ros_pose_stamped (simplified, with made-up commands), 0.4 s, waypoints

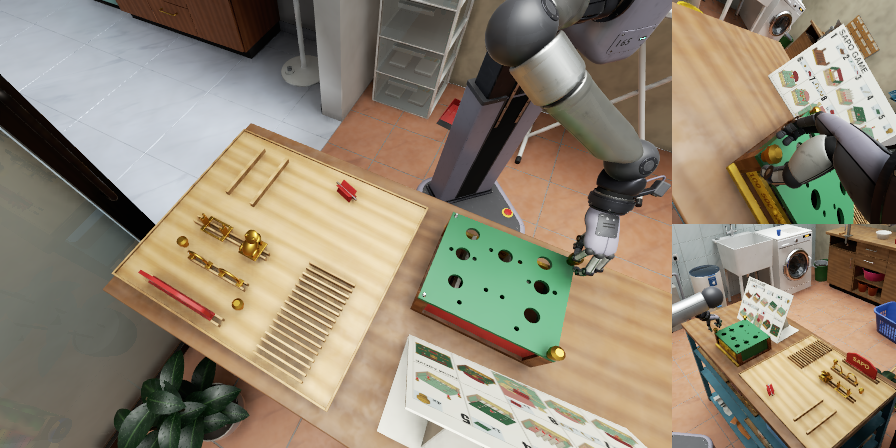R 477 -238 123, 0 0 -100, 88 -48 -1, 40, tips 12 13 104, 20 65 105, 5 66 105, -8 34 55. Base. Camera 605 -760 748, -47 11 -88, 27 96 -3
pose: {position: {x: 0.4775, y: -0.2382, z: 0.1228}, orientation: {x: -0.859, y: -0.512, z: 0.001, w: 0.002}}
gripper: {position: 0.0402}
thumb: {thumb_x: 0.0120, thumb_y: 0.0130, thumb_z: 0.1041}
index: {index_x: 0.0201, index_y: 0.0654, index_z: 0.1054}
middle: {middle_x: 0.0049, middle_y: 0.0661, middle_z: 0.1054}
ring: {ring_x: -0.0084, ring_y: 0.0339, ring_z: 0.0554}
base: {forward: 0.0000, left: 0.0000, turn_left: 0.000}

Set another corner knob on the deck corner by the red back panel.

pose: {position: {x: 0.4537, y: -0.2801, z: 0.1658}, orientation: {x: -0.876, y: -0.482, z: 0.000, w: 0.002}}
gripper: {position: 0.0400}
thumb: {thumb_x: 0.0121, thumb_y: 0.0124, thumb_z: 0.1039}
middle: {middle_x: 0.0048, middle_y: 0.0659, middle_z: 0.1053}
ring: {ring_x: -0.0084, ring_y: 0.0340, ring_z: 0.0556}
base: {forward: 0.0001, left: 0.0000, turn_left: 0.000}
